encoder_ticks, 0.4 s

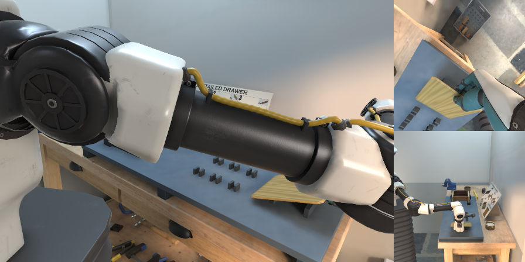R joints 9 74 68 97 -87 100, 389 -591 122, 46 76 -45, -23 -39 -89, 0, tips 15 38 124, 22 53 126, 4 54 124, -13 54 121, -27 57 109. Torso joints 405. Base. Camera -238 -331 462, 94 11 -32, 13 -99 4
2153,2889,2826,3155,1055,3187,0,15,38,124,22,53,126,4,54,124,-13,54,121,-27,57,109,405,0,0,2048

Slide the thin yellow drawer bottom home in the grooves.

2151,2927,2843,3277,1061,3203,0,18,61,115,20,40,121,4,49,123,-12,52,120,-27,57,109,405,0,0,2048
